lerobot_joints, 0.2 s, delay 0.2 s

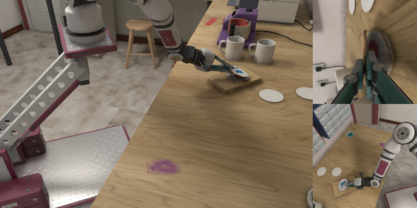R joints 74 73 37 118 -25 -51 -128, 758 -311 66, 90 -21 -39, -37 9 -92, 3. Torso joints 466. Camera 118 -1203 630, 27 77 -58, 94 -34 -2
{"j1.pos": 73.5, "j2.pos": 73.3, "j3.pos": 37.3, "j4.pos": 118.1, "j5.pos": -25.4, "j6.pos": -51.4, "j7.pos": -128.0, "grip.pos": 2, "t1.pos": 465.9}

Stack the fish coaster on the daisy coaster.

{"j1.pos": 73.5, "j2.pos": 73.6, "j3.pos": 37.1, "j4.pos": 118.0, "j5.pos": -25.6, "j6.pos": -51.4, "j7.pos": -127.9, "grip.pos": 0, "t1.pos": 465.8}
